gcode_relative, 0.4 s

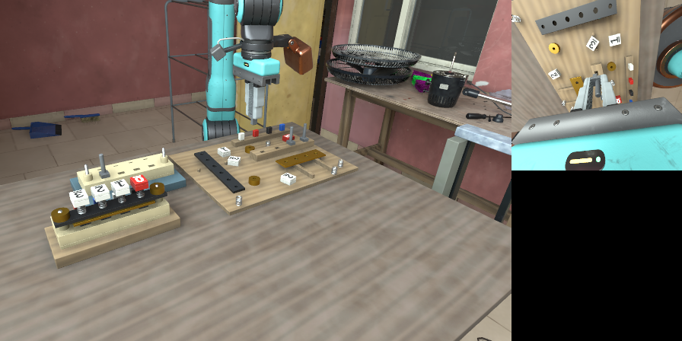R 512 -351 129, 0 1 -100, -97 26 0, 16. Camera 1017 -971 402, -55 69 -47, 77 64 5

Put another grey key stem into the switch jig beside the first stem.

G91 G1 X-35.1 Y-100.2 Z8.0 A0.0 B0.0 C0.0 S0.5
